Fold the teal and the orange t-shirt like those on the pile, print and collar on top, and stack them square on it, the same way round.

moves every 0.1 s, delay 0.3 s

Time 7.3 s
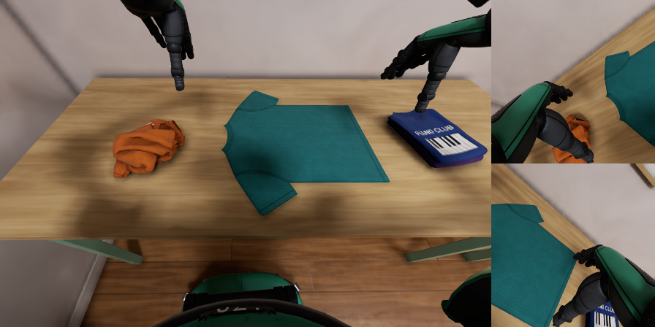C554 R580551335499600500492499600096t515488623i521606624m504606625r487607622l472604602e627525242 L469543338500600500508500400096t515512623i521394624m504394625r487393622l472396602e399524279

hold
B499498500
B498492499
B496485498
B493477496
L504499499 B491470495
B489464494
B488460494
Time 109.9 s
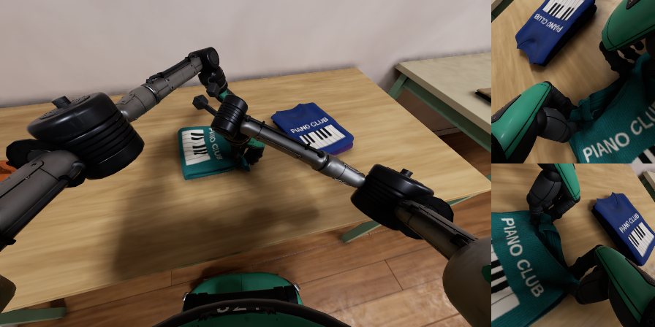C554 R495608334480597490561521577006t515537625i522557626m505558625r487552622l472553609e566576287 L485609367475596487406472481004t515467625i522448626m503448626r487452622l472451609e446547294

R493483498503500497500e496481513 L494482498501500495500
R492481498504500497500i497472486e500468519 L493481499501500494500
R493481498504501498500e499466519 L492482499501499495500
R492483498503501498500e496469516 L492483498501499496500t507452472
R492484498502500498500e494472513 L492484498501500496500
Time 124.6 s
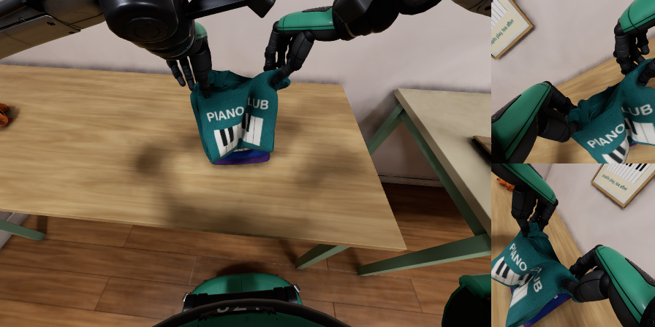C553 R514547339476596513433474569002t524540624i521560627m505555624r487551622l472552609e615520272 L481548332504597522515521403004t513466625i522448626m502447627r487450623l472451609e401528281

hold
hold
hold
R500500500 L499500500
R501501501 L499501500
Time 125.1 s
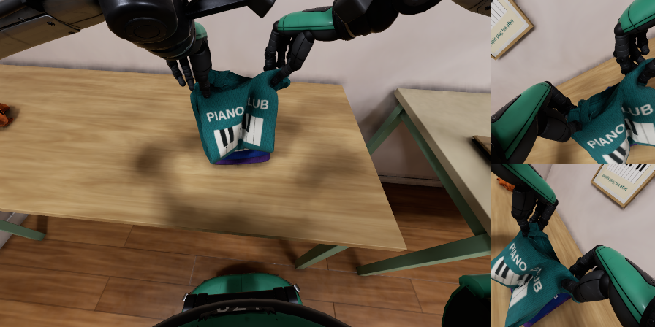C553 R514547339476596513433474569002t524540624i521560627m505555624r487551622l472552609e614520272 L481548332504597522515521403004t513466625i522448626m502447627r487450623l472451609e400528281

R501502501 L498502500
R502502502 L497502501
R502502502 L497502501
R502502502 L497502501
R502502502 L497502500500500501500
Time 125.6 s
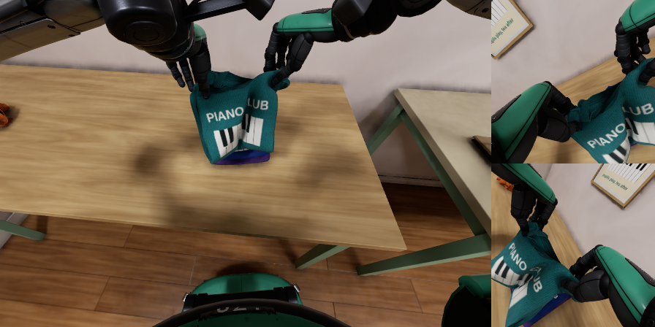C553 R514548339476596513433474569002t524540624i521560627m505555624r487551622l472552609e614520272 L480549332504598522515521403004t513466625i522448626m502447627r487450623l472451609e400528280

R502502502 L497502500
R502502502500499500500 L497502500
L497502500
R502500501
hold
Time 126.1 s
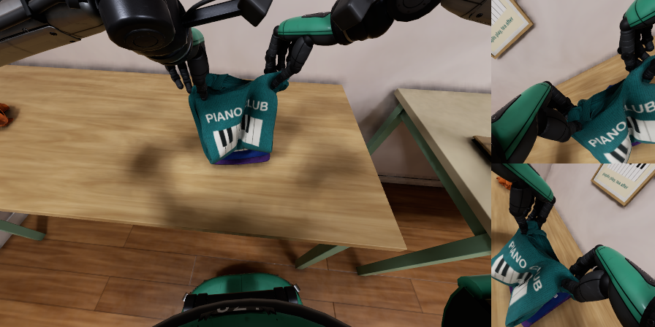C553 R515549340475596512433474569002t524540624i521560627m505555624r487551622l472552609e614521272 L479550332504598522515521403004t513466625i522448626m502447627r487450623l472451609e399529280

hold
hold
hold
hold
hold
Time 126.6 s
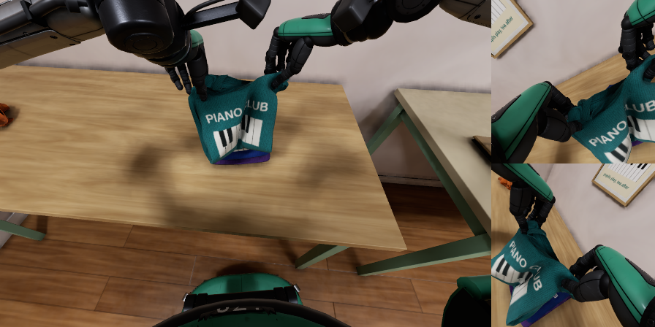C553 R515549340475596512432474568002t524541624i521560627m505555624r487551622l472552609e614521272 L478551333504598522515521403004t513466625i522448626m502447627r487450623l472451609e399529279

hold
hold
hold
hold
hold
hold
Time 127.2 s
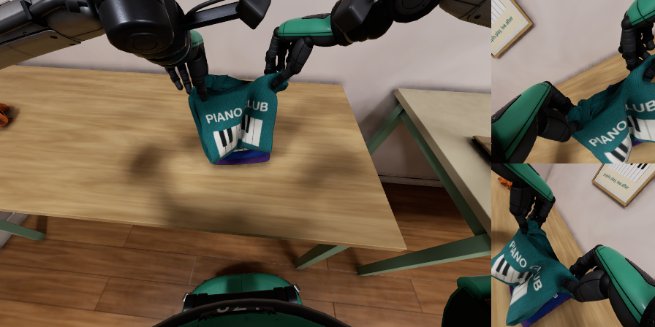C553 R515550340475596512432474569002t524541624i521560627m505555624r487551622l472552609e615521272 L478551333504598522515521403004t513466625i522448626m502447627r487450623l472451609e399529279

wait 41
R501503501 L499503501
R501507503 L499507502
R501510504 L499510503
R501511504 L499511504
R501511505500501500500 L499511505
R501512506 L499511505
R501512507 L498512506
R501512507 L498513507
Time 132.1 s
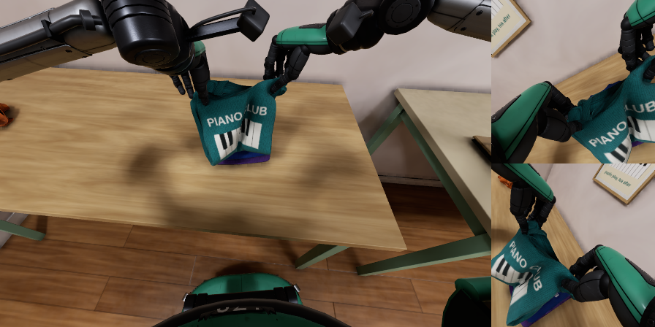C553 R515554342475596512432474569002t524541624i521560627m505555624r487551622l472552609e614522273 L479555334504598522515521403004t513466625i522448626m502447627r487450623l472451609e399531279

R501513508 L498513508500501500500
R500513509 L498513509
R500512510 L498513510500500500500
R500511511 L498512511
R500511513500500499500 L498511512e500502500
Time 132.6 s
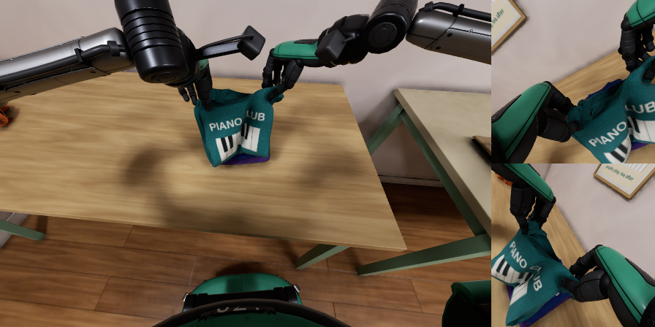C553 R515560345475596512433474569002t524541624i521560627m505555624r487551622l472552609e613525275 L478561338504598522514521403004t513466625i522448626m502447627r487450623l472451609e399534279

R500511515499500499500 L497511513499500500500e500501500
R499510516499501499500 L497510515498500500500
R499510517499501498500 L496510517498500500500
R499510518498500498500e488497512 L496509518498500500500
R498509518498500498500e487498513 L496509518498500500500
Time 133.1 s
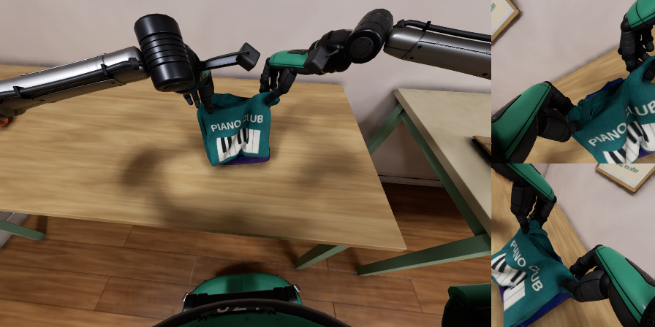C553 R514567351476596511432475569002t524541624i521560627m505555624r487551622l472552609e610527279 L478568344504598521514520403004t513466625i522448626m502447627r487450623l472451609e399536280

R498509518499500498500 L496510517497500500500
R499512517498500498500 L497511517497500499500
R499510517498500498500 L497510516498500499500
R499511515498500497500 L497512515498500500500
R499512514 L497513514497501500500
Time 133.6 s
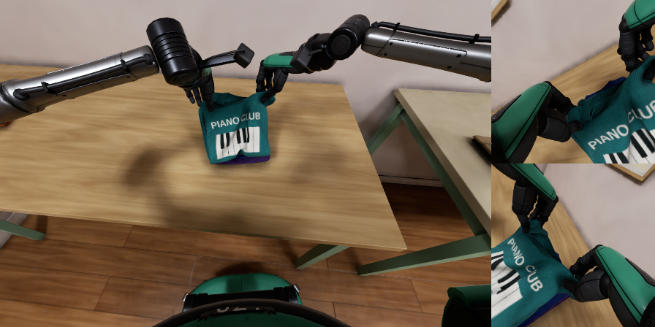C553 R513572360479597508432479570002t524541624i521560627m505555624r487551622l472552609e604527285 L476573353504599516514515402004t514466625i522448626m502448627r487450623l472451609e402538281

R499513513498500498500 L497513513497501500500
R499514513498500498500 L497513513498500500500e504501502
R499514513498500497500 L497513512498500500500
R499513511498500497500 L497513511497500499500
R499513510498500497500 L497514510496500499500
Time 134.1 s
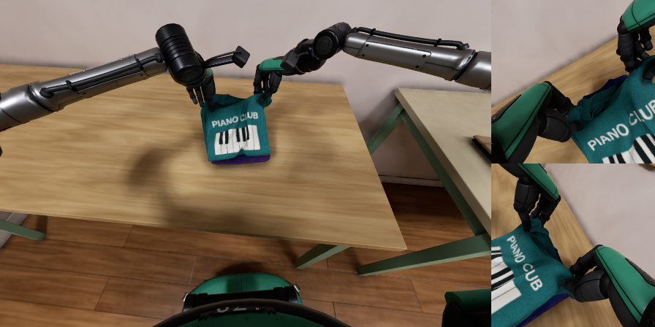C553 R511578368482598504431484570002t524541624i521560627m505555624r487551622l472552609e597529290 L475580361505599511513510401004t514466625i522448626m502448627r487451623l472451609e405541283

R500513510498500497500 L497513510497500500500
R500512509498500498500 L498512509497500500500
R500512508498500498500 L498511508497500500500
R500512507497500497500 L498511507497500499500
R500511506497500497500 L498511506496501499500
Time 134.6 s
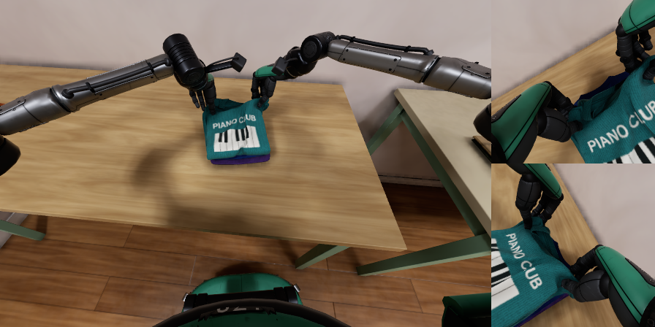C553 R511586374487599500430490570001t524541624i521560627m505554624r487551622l472552609e590532295 L474587366506600505513504401003t514466625i522448626m502448627r487451623l472451609e408543285

R500510505498499497500 L498510505496500500500
R500509505498499497500 L498509505497500500500
R501508504498500497500 L498508504498500500500
R500505502 L498504502498500500500
L499501500499500500500
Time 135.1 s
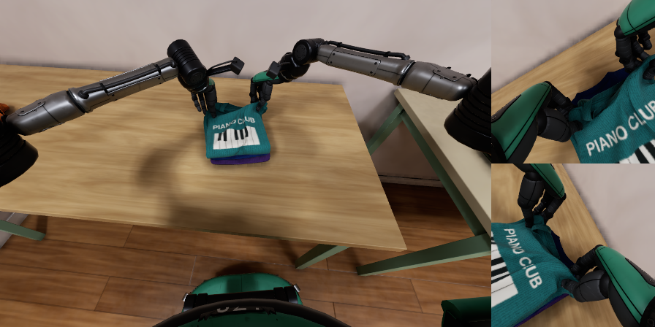C553 R510592377491600496429497570001t524541624i521560627m505554624r487551622l472552609e584535298 L474593370507600498513497401003t514466625i522448626m503448626r487451623l472451609e412545286

hold
hold
hold
hold
hold
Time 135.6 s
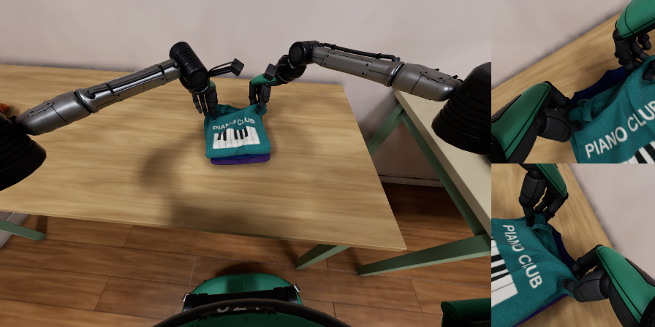C553 R510595378493600494429499570001t524541624i521560627m505554624r487551622l472552609e581536299 L474596371507600496513495401003t514466625i522448626m503448626r487451623l472451609e413545287

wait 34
R501500502499500499500 L499501501
R501501503498500498500 L499503503499500500500
R500503503497500497500 L500505503498500500500
R500505504497499497500 L500506504498500500500
R500506504497499497500 L500507504
R501507504498500497500 L500507504499500500500
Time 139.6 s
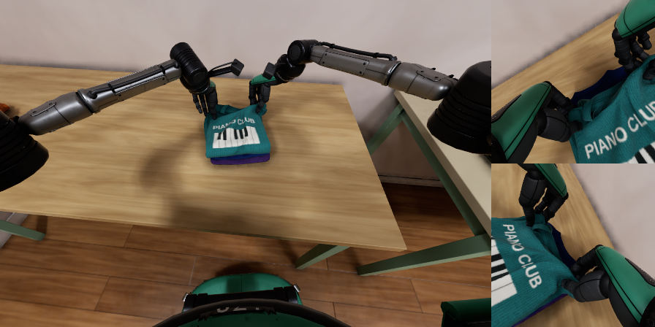C553 R510595379495600492429502570001t524541624i521560627m505554624r487551622l472552609e580536299 L474596372508600495513494401003t514466625i522448626m503448626r487451623l472451609e414546287

R501508503498500497500 L500508503
R501509503 L500509502499501500500
R500511502e494502502 L499511502
R501512502 L499512502e502501501
R501513502 L499512502
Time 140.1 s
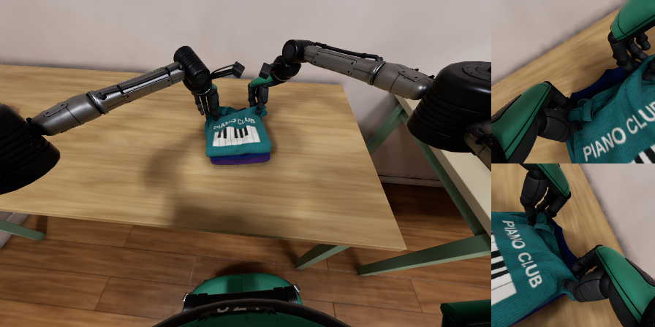C553 R510598381500599488428508569001t524540624i521560627m505554624r487551622l472552609e574538301 L474600374508599493513492401003t514466625i522448626m503448626r487451623l472451609e416547288

R501515502 L499513502
hold
R501514502
hold
hold
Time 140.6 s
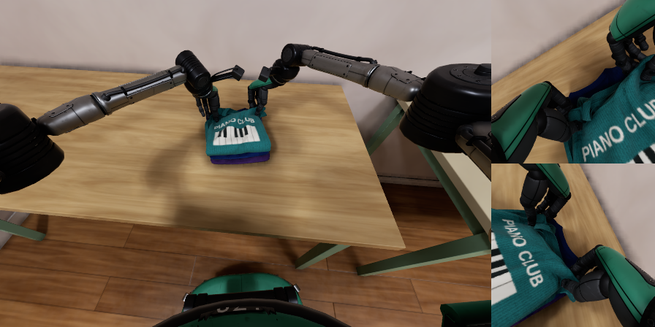C553 R510600383499599489428507569001t524541624i521560627m505554623r487551622l472552609e571539303 L474601375508599493512492401004t514466625i522448626m502448627r487451623l472451609e418547290

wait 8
R501510502 L498509502
R501507502 L499506501
R500503501 L499502501
R501500501 L499500501
L499500501
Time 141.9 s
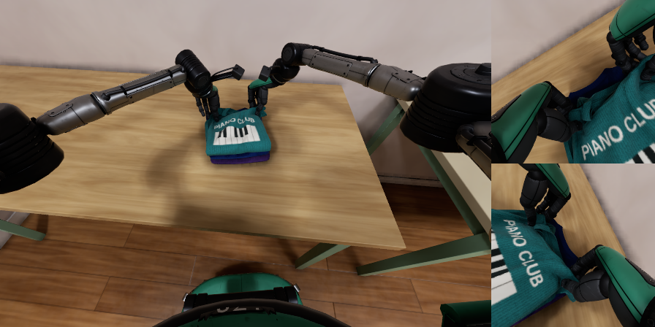C553 R510600382499599488428508569001t524541624i521560627m505554623r487551622l472552609e571538303 L474601375508599493512492401003t514466625i522448626m502448627r487451623l472451609e418547290

hold
hold
hold
hold
hold
R499503501t498540475i498469485m500492496l500501500 L499502502t507453474i496528485m503516491
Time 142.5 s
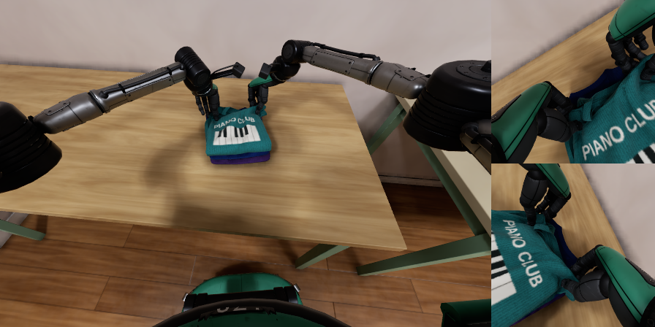C553 R510599382500599488428508569001t524541624i521560627m505554623r487551622l472552609e572537302 L475600374508599492512491401003t514466625i522448626m502448627r487451623l472451609e417546289

R497503503t495526487i499481492m499501499r499508501l498508502 L499503504t504467485i498515493m502505496r500493501l498492502
R497503503500500500500t492494500i500505499m499516502r500519501l498521502 L499503505t501498498i499488501m501483500r499475502l497479503
R498503503t491471501i500521499m500522502r499530500l500529500 L499502504501500500500t500522500i500470500m501473499r498468499l500467500
R498503503t491466500i500521498m500526501r501522499l502525498 L499502504t500529500i497471498m501476499r501475499l502473499
R497502502t494468499i500522498m500518500r501512499l502514498 L500502503t500530499i497477497m501482499r502490498
R497500501t498485499i500509499m500509500r501507499l501507499 L500501502t500521497i499492498m500492499r502495498l502493498
R498499501t500498500i500502500m500502500 L500500502t500513497i500499500l501497499
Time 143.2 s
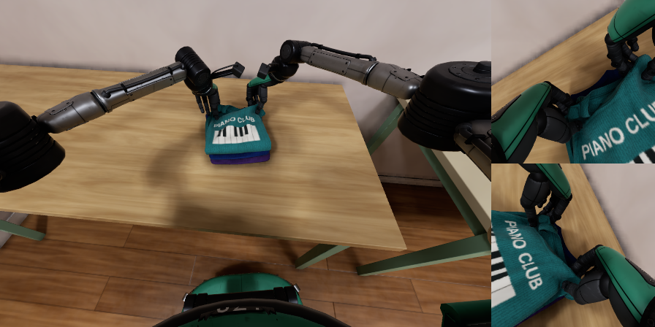C553 R509599383500599488428508569018t519534624i521566627m504568625r487568623l470571611e570538302 L474601376508599493512492401018t515467624i523435627m504433626r486430624l469431612e418546289

R498500501t501504500 L500499502r500497499
R498500502t501505500m500499500 L500499503t500502500
R498500502501500501500 L500500503t500497501
R498500501 L500500503t500492502
R498500501 L500500502t500491502
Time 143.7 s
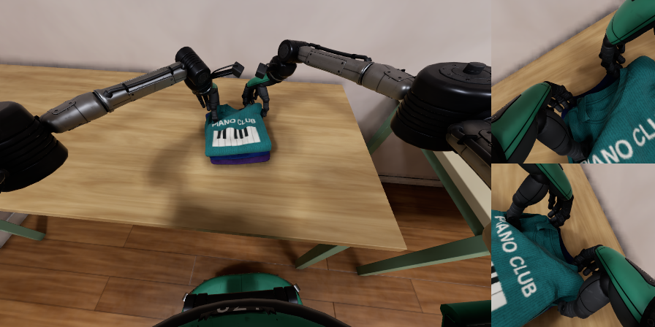C553 R508599384500599488428508569064t514506624i521585625m504585625r488584621l472587609e568538302 L474601377508599493512492401069t515500622i521415625m504416625r488417621l472414609e419547289

R497500502 L500500502501500500500t500492501
R498500502 L499500503t500494501
R498500502 L499501503
L500500503t499496500
R498501501 L500500502
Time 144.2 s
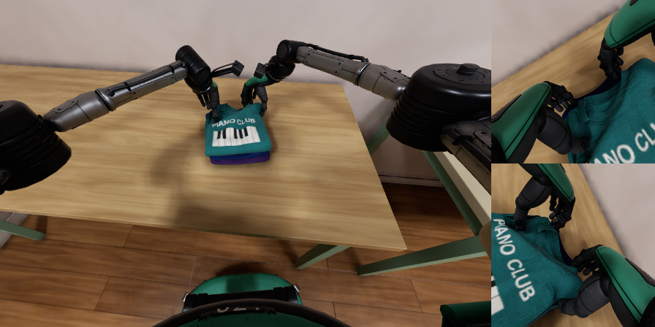C553 R507599385499599489428507569059t515509624i521584625m504584625r488584621l472587609e566539303 L474601379508599494512493401062t515493624i521416625m504416625r488416621l472413609e420547290

hold
hold
Lt500499500
hold
hold
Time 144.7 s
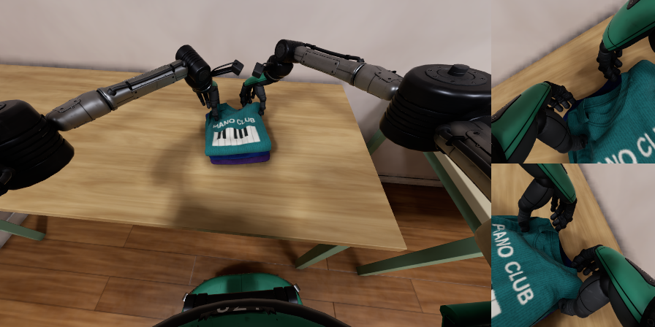C553 R506600386499599489428507569059t515509624i521584625m504584625r488584621l472587609e564539303 L474601380508599494512493401058t515489624i521416625m504416625r488416621l472413609e421546290

hold
Lt501500500
L500501500
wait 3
R500498501 L500499501t499500500
R500496501 L500498501
R499496502 L500497502
R499496503 L499496503
R498496503 L499496503t501500500
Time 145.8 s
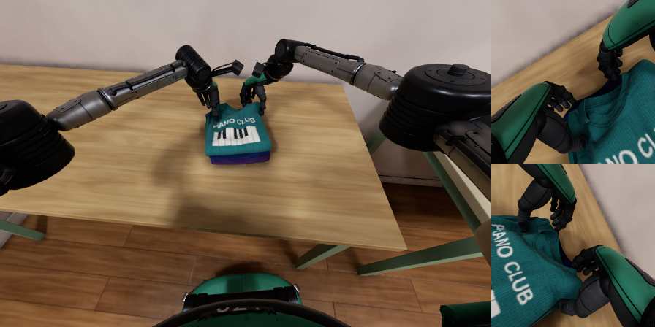C553 R506599386499599489428507569059t515509624i521584625m504584625r488584621l472587609e564539303 L474601380508599494512493401059t515490624i521416625m504416625r488416621l472413609e421547290

R498497503 L500498504
R498498505501501501500 L500499506501499500500
R497499507501501502500 L499498508503499500500
R496500509502501503500 L499498511504500500500
R495500510503502503500 L499499513504499501500t500499500
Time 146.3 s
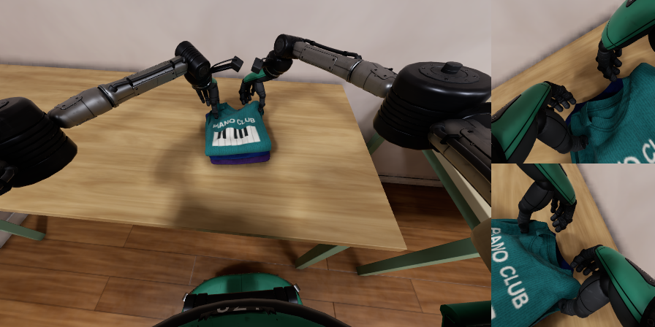C553 R505597387499599489428507569059t515509624i521584625m504584625r488584621l472587609e562539303 L473600382508600494512493401060t515491624i521416625m504416625r488416621l472413609e423546291

R496500512503502504500 L499500513505499501500
R496500512504502504500 L499500513506499501500t499499500
R496500510504503503500 L498500513506499501500
R497499509504504503500 L499499511505499500500
R497499506504504502500 L498499508505499501500
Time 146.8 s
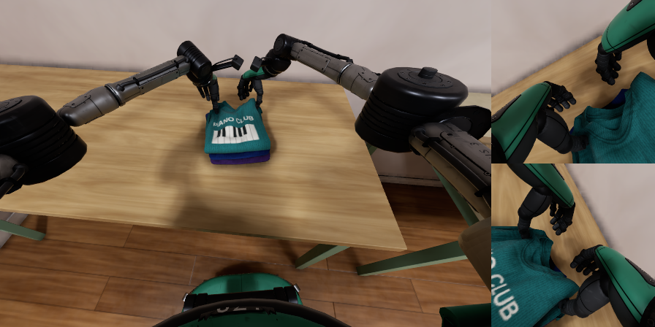C553 R503597393492599493430499572059t515509624i521584625m504584625r488584621l472587609e556540303 L473599389507600502514501401060t515491624i521416625m504416625r488416621l472413609e426546292

R499498504504504501500 L497499505504500501500t500498500
R501495502504504501500 L496497502503500501500
R503491500503504500500 L495493500502500501500t500497500e493494499
R505487498503505500500e522486500 L495489499502500502500
R507483498503506500500 L494485499502500502500
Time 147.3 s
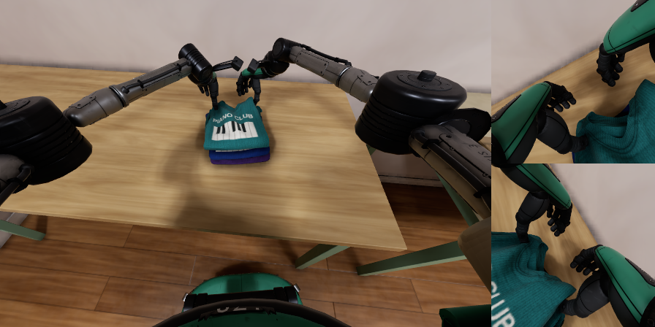C553 R501596397488599501436491576059t515509624i521584625m504584625r488584621l472587609e556541303 L471598394505599510515509401061t515491624i521416625m504416625r488416621l472413609e427546292

R509480497502506499500 L494483498501500502500t500499500
R509478496502506499500 L493480498501500502500t500501500
R510477495502507499500 L493479497501500502500
R510478494502507498500 L492480496501500502500
R510478494502506498500 L493481496501500502500
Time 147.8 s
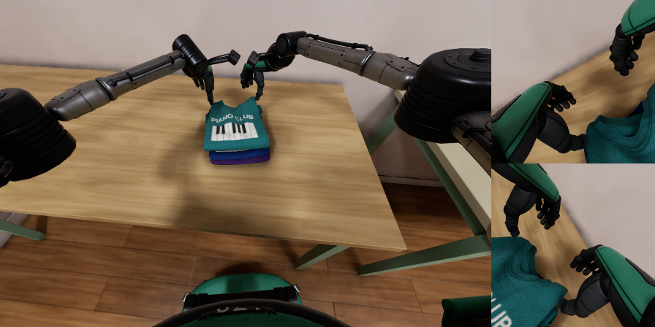C553 R505588396489599507444488582059t515510624i521584625m504584625r488584621l472587609e567535303 L468591393502599513514512402058t515489624i521416625m504416625r488416621l472413609e424543291

R509480494502505498500 L494483496500500502500
R506487496501503499500 L497489497
hold
hold
hold
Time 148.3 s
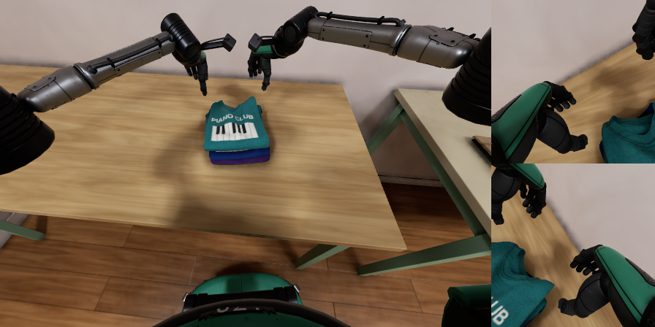C553 R510577394493599513453485587059t515510624i521584625m504584625r488584621l472587609e576525300 L465582391498599514514514402059t515490624i521416625m504416625r488416621l472413609e419539291

hold
hold
hold
R499499500 L500499500
hold
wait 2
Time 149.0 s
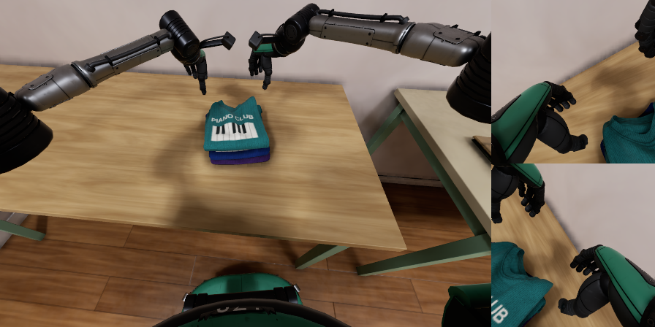C553 R510577394493599512453486587059t515510624i521584625m504584625r488584621l472587609e577524300 L464581391498599514514514402059t515490624i521416625m504416625r488416621l472413609e419539291

R498499494500502500500e501494500 L498499498
R495499488500503500500e504490498 L496498496
R492499484499504500500e504489497 L493498494
R491500482499504500500 L492498494499501501500
R490501480499505499500 L491498494
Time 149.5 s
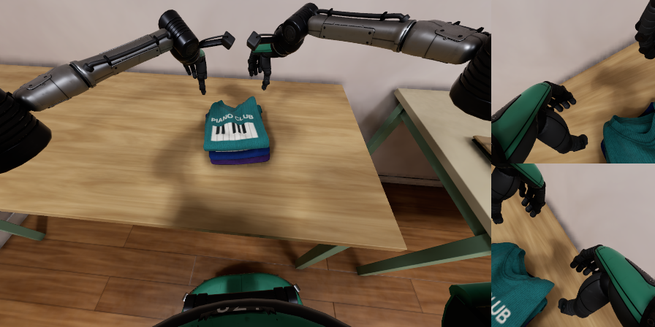C553 R509577392493599512455486588059t515510624i521584625m504584625r488584621l472587609e577523300 L464581391498599514514514402059t515490624i521416625m504416625r488416621l472413609e418539290

R489501478499505499500 L490497493499501500500
R488501476499505499500 L490497492
R488501474498505500500 L489497492500501500500
R488503473498506500500 L488497491499502500500
R488504474498506499500e497492499 L488497491e486496493
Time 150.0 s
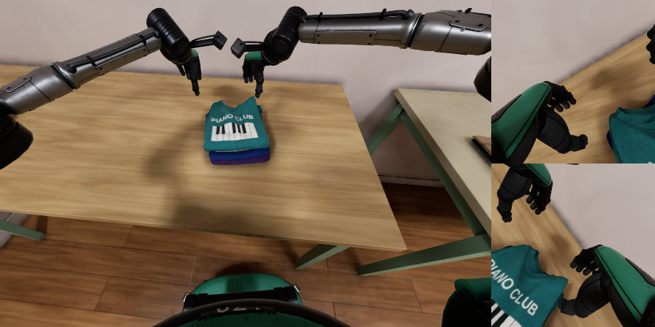C553 R504578381495599512462488592059t515510624i521584625m504584625r488584621l472587609e579518298 L459580387498599513513513402059t515490624i521416625m504416625r488416621l472413609e413539288

R488505473498505499500e496492500 L487497491e486496492
R488505473497505499500e496495500 L486497491499501500500e486498491
R489505473497505499500e496496501 L487497491e487498491
R490507474497505499500e495497501 L488497491499502500500
R491508474498505499500 L488496491
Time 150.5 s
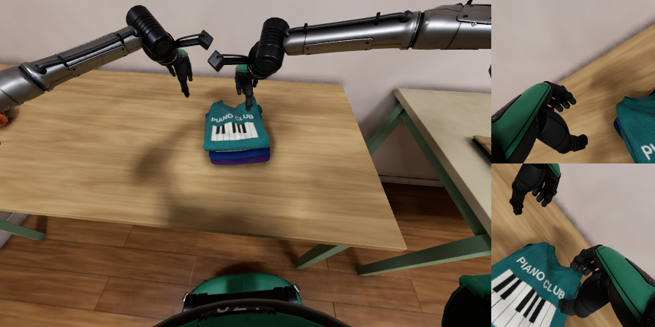C553 R498580367497600509472491596059t515510624i521584625m504584625r488584621l472587609e579515298 L453579383498599512511512401059t515490624i521416625m504416625r488416621l472413609e406538284

R491509474497504499500 L487497492499501500500
R491512474497504500500 L488497492
R491516475497504500500 L489497491499501499500
R493519478497504499500 L489497492
R495519483497503499500e493504503 L490498493499501500500
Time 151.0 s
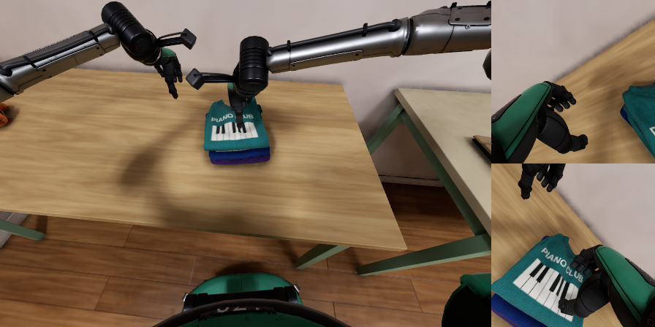C553 R493584352499600504481496598059t515510624i521584625m504584625r488584621l472587609e577513298 L446577378499599510508510401059t515490624i521416625m504416625r488416621l472413609e399537279

R497520490e493505503 L491498494
R499520495e495509503 L492498494500501500500
R500519498e496510503 L494498495500501500500
R500516499e497507502 L494498496
R500510499
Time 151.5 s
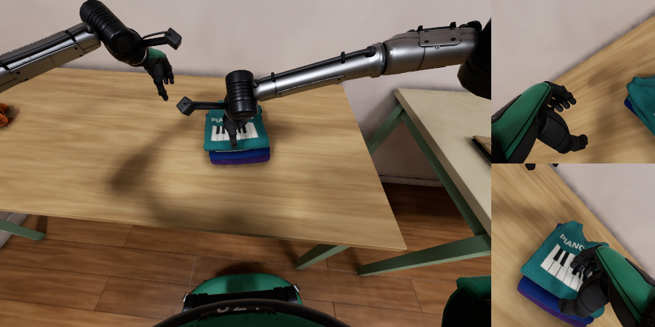C553 R491595343500600500486500599059t515510624i521584625m504584625r488584621l472587609e573516300 L440576374499600509507509401059t515490624i521416625m504416625r488416621l472413609e394536275

R500503500
hold
Ri501500500
hold
Rm500501500
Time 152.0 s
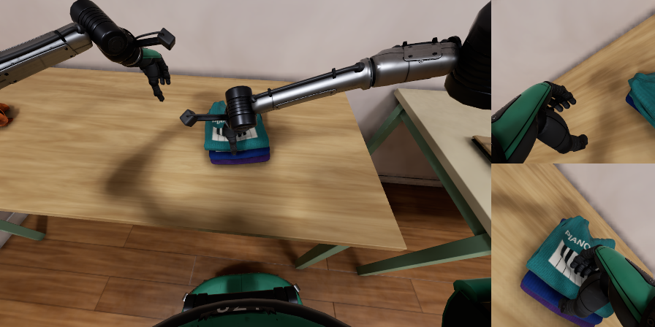C553 R490600344500600501486499599059t515510624i521584625m504584625r488584621l472587609e571519301 L439575373499600509506509401059t515490624i521416625m504416625r488416621l472413609e392536273

hold
L500500501
hold
Rm500501501
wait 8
Ri500501501
hold
Rm501502501
hold
Ri500501500
hold
Ri500501499
Rm500502500
hold
hold
hold
hold
hold
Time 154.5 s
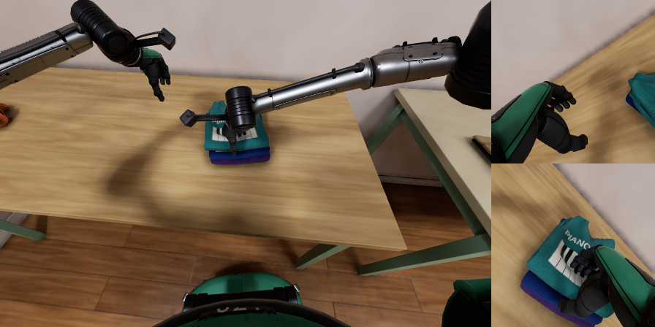C553 R490600343500600501486499599059t515510624i521584625m504584625r488584621l472587609e571519301 L439575373499600509506509401059t515490624i521416625m504416625r488416621l472413609e392536273

Rm500501501
hold
hold
Ri501500501
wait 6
R501502499i500500499
R501501498
R502500497m499502500
R503500496
R504501495
R504501495m500499500
R504500495m500498500
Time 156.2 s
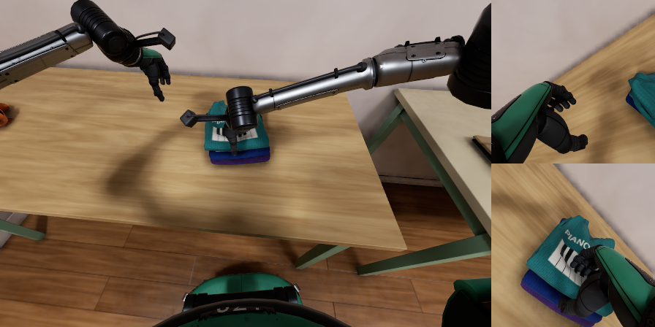C553 R491600342500600501486499599060t515510624i521584625m504586626r488584621l472587609e572519301 L439576373499600509506509401059t515490624i521416625m504416625r488416621l472413609e392536273

R504500495499499500500i500499501m500497500
R503501496
R503501496m500497500
R503501496
R503500497500499500500m500497500
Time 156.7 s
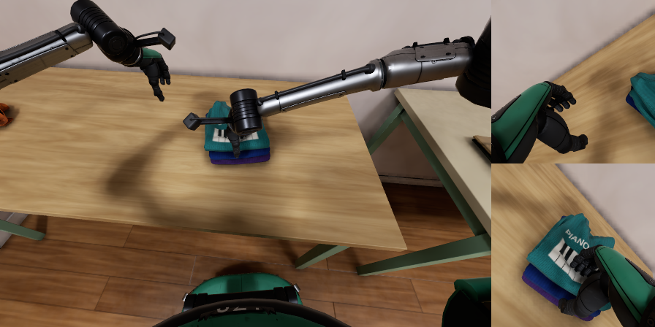C553 R493600340500600500485500599060t515510624i521585625m504586625r488584621l472587609e574519300 L439576373499600509506509401059t515490624i521416625m504416625r488416621l472413609e392536273

Ri499498500
hold
hold
Rm501499499
Ri500498499
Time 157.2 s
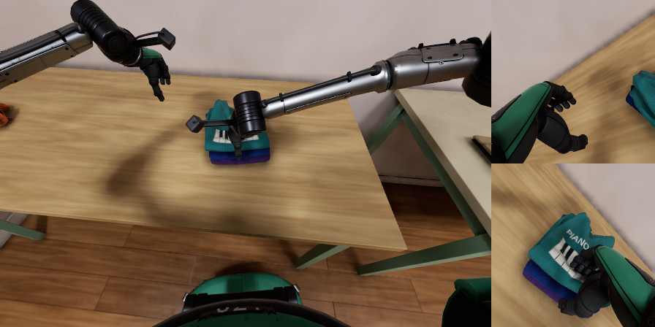C553 R494600339500600500484499599059t515510624i521585626m504583626r488584621l472587609e576519300 L439576373499600509506509401059t515490624i521416625m504416625r488416621l472413609e392536273

hold
Rm500501500
hold
hold
Rm500501501
Ri500500501
hold
Rm499501500
hold
Rm499502500
Ri501500499
hold
Ri501501500
hold
Rm501501500
hold
Rm501501501
Ri499500500
hold
hold
Rm499500500
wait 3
R499501502
R498501504500501500500m500500499
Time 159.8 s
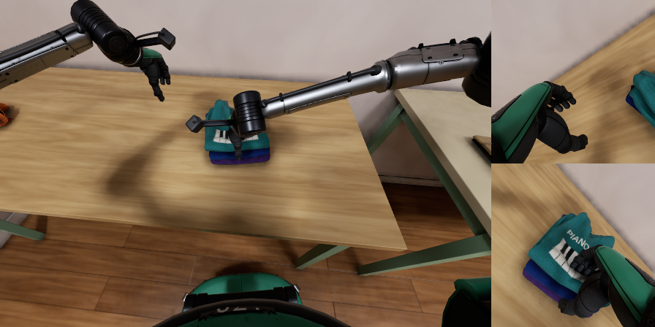C553 R494600339500600500484500599059t515510624i521584625m504584626r488584621l472587609e576519300 L439576373499600509506509401059t515490624i521416625m504416625r488416621l472413609e392536273

R497500505
R496500505500501500500m501501500
R497500504
R498499503499501500500m501502500
R498498503i501501499
R499497502500500500500m500502500
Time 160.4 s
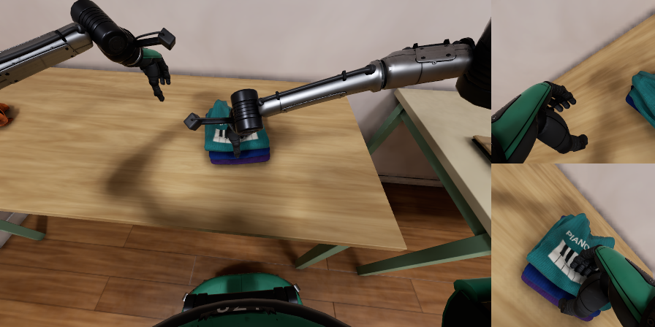C553 R492600341500600501485499599058t515510624i521583625m504583625r488584621l472587609e574519300 L439576373499600509506509401059t515490624i521416625m504416625r488416621l472413609e392536273

R500493501
R500488501i500501501
R500485500i500500501m500499501e500490498
R501484500m500499500
R504484503500499500500
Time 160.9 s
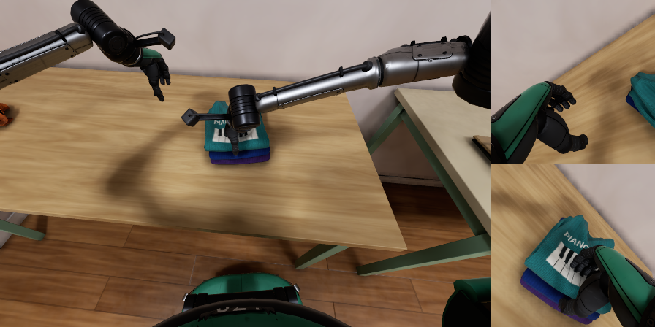C553 R492598342500600500486500599059t515510624i521584625m504585625r488584621l472587609e574519300 L439576373499600509506509401059t515490624i521416625m504416625r488416621l472413609e392536273

R509484506501498500500
R515483509501496500500
R522483513502494501500
R528483516502493501500e527494487
R532483518503492501500
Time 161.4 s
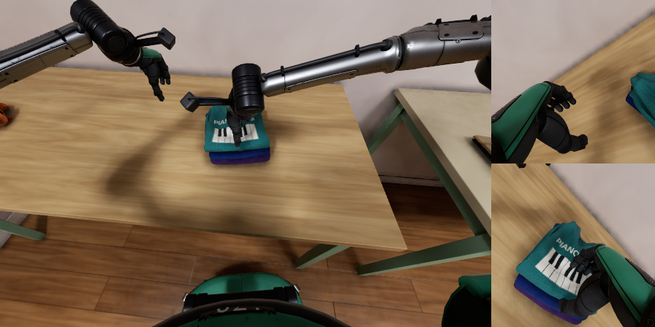C553 R494590343500600501484499599059t515510624i521584626m504584625r488584621l472587609e577514299 L439575373499600509506509401059t515490624i521416625m504416625r488416621l472413609e392536273

R534483520503492501500
R535485520503491500500
R535485521503491500500
R532486518503492501500e520499484
R520491511e511499491
